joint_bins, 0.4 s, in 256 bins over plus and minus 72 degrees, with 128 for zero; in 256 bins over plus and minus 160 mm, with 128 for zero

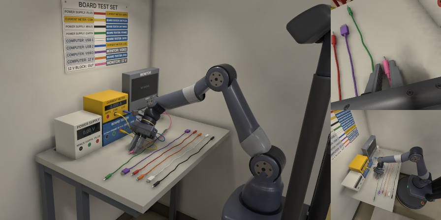R joints 1 42 74 46 68 -105, 585 140 16, 6 66 -75, 100 -10 0, 17. Torso joints 275. Base. Camera -85 1008 569, 49 -81 -32, -85 -53 6

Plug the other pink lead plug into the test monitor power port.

128 128 128 128 128 128 0 128 128 128 128
